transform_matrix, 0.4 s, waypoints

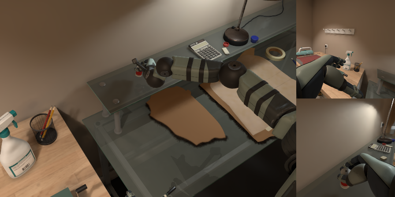R 620 -604 267, 72 -32 -61, -40 -92 2, 7, tips 12 27 104, 17 47 106, 3 46 105, -11 46 102. L 458 21 431, 27 -84 -47, -96 -18 -21, 81, tips 13 10 103, 18 -89 104, 3 -89 105, -11 -90 102. Camera 419 327 1118, 11 -66 -74, -98 -19 3
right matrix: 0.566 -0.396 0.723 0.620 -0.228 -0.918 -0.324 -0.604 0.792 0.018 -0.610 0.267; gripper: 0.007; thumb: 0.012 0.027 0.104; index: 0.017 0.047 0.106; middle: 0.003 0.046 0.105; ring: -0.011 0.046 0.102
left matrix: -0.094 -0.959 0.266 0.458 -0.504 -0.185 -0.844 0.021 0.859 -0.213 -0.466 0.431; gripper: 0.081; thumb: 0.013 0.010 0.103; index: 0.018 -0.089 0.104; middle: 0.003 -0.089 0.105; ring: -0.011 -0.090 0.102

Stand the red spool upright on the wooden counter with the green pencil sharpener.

right matrix: 0.594 0.019 0.804 0.676 0.093 -0.995 -0.045 -0.457 0.799 0.102 -0.593 0.261; gripper: 0.000; thumb: 0.013 0.032 0.103; index: 0.017 0.041 0.104; middle: 0.003 0.045 0.104; ring: -0.010 0.045 0.102
left matrix: -0.095 -0.959 0.267 0.458 -0.504 -0.185 -0.844 0.021 0.859 -0.214 -0.466 0.431
